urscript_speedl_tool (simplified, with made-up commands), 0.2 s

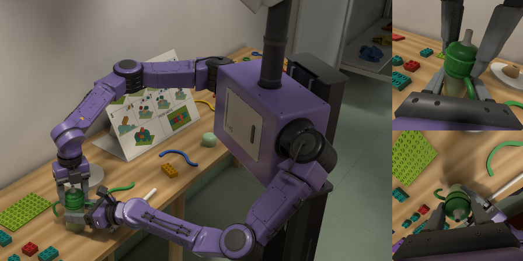R -312 1006 1244, 0 100 0, 89 0 46, 57. L -313 1059 1244, -91 26 33, 34 1 94, 56. Base. Camera 1120, 2 52 85, 100 -4 0

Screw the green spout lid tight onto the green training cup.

right: speedl(in_tool([0.000, 0.000, 0.000, 0.01, 0.00, 1.50]), a=5)
right: rq_move(128)
left: speedl(in_tool([0.000, 0.000, 0.000, 0.00, 0.00, 0.00]), a=5)
left: rq_move(129)
set_base([0.000, 0.000, 0.00])
